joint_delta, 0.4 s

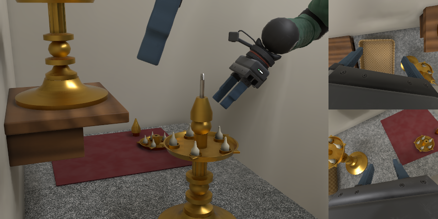R joints -6 55 -30 134 5 -69 60, 546 -307 973, 67 -3 -74, -5 -100 0, 54. L joints 51 33 -51 108 42 -102 40, 803 141 1155, 35 5 -93, -19 -97 -13, 110. Torso joints 916. Base. Camera 876 545 1205, -20 -94 -27, -98 21 0

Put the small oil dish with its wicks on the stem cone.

R440515563438470509603500 L500500500498500501499500 B500500500
